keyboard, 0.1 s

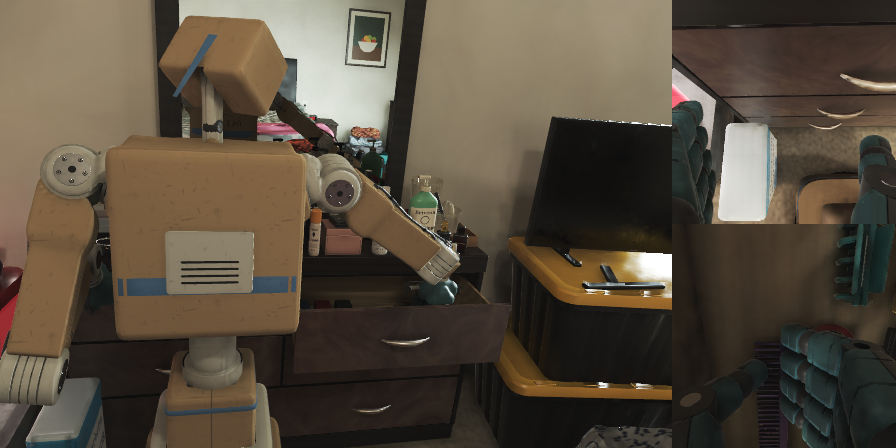R 378 824 1406, -1 100 2, -18 -2 98, 12, tips 0 -31 180, 43 7 183, 14 7 183, -14 7 183, -43 7 183. L -578 707 1175, -12 82 56, 98 1 20, 156, tips 0 97 180, 43 -93 183, 14 -93 183, -14 -93 183, -43 -93 183. Camera 868, 3 33 94, 100 -8 0

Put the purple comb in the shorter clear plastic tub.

R> r19 s1 x12
